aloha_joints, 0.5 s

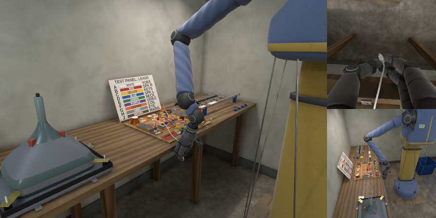R joints -2 67 -63 110 -32 -60 93, 248 -529 654, 3 -33 -94, 99 15 -2, 0, tips 0 -10 175, 15 13 178, -15 2 175. Torso joints 922. Base. Camera 953 210 1232, -59 -75 -29, -79 61 0
[-0.038, 1.172, -1.102, 1.913, -0.567, -1.046, 1.619, 0.00, 0.000, -0.010, 0.175, 0.015, 0.013, 0.178, -0.015, 0.002, 0.175, 0.922, 0.000, 0.000, 0.000]

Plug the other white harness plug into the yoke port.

[-0.061, 1.290, -1.090, 2.115, -0.563, -1.072, 1.586, 0.00, 0.000, 0.011, 0.163, 0.015, -0.013, 0.166, -0.015, -0.009, 0.168, 0.923, 0.000, 0.000, 0.000]
